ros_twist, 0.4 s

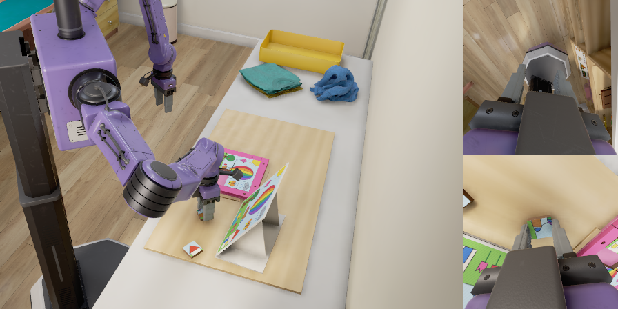R 318 -308 828, 0 0 -100, 2 100 0, 38. L 353 216 867, 0 0 -100, 26 -97 0, 51. Base. Camera -46 -1173 1781, 35 70 -62, 91 -40 7

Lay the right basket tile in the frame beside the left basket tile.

right_twist: {linear: {x: 0.028, y: 0.035, z: 0.076}, angular: {x: -0.02, y: 0.00, z: -0.11}}
right_gripper: {position: 0.027}
left_twist: {linear: {x: 0.000, y: 0.000, z: 0.000}, angular: {x: 0.00, y: 0.00, z: 0.00}}
left_gripper: {position: 0.051}
cmd_vel: {linear: {x: 0.000, y: 0.000}, angular: {z: 0.000}}
